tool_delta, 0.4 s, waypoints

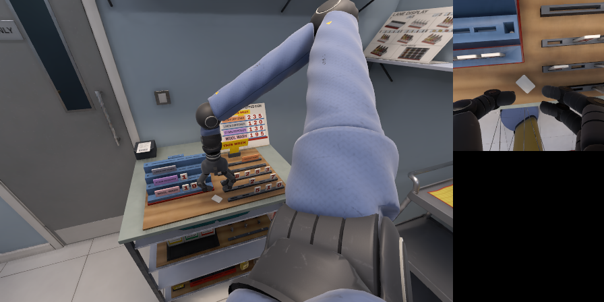R -42 583 564, 6 100 0, 99 -6 16, 42, tips 0 -33 159, 15 32 160, -15 31 160. Base. Head -51 33. Camera 1515, 0 55 83, 100 0 0

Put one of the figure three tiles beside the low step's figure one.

R499498512504502449501t500500500i500500500m500500500 B500500500
